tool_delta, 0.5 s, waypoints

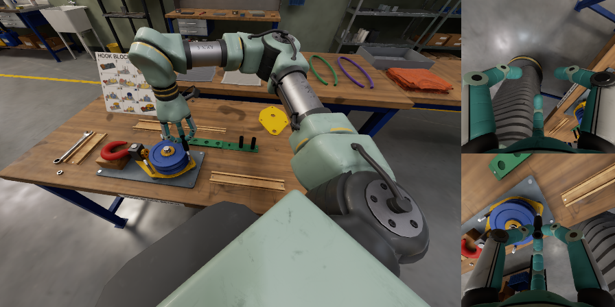R -157 352 366, 1 100 3, 37 2 -93, 14, tips 0 -16 146, 13 7 146, -12 7 146. L -560 306 -13, 1 100 0, -67 0 74, 57, tips 0 36 138, 32 -18 138, -32 -18 138. Base. Head -37 50. Camera 1361, 0 77 64, 100 0 0

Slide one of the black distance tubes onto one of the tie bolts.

R501500515501500500487t500512494i487492492m514491492 L500500500500500500499t500500500i500500500m499500500 B500500500 E500500
